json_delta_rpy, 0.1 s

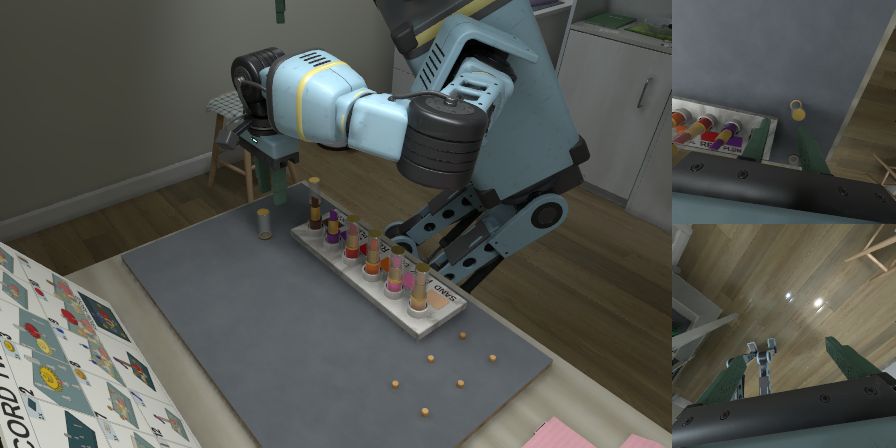R 438 -345 246, 0 0 -100, 0 -100 0, 110. L 445 344 121, -1 0 -100, 57 -82 -1, 38. Base. Camera 384 1123 614, -5 -81 -59, -100 6 0

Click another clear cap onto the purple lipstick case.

{"left": {"position": {"x": 5.4, "y": -4.4, "z": -7.3}}}
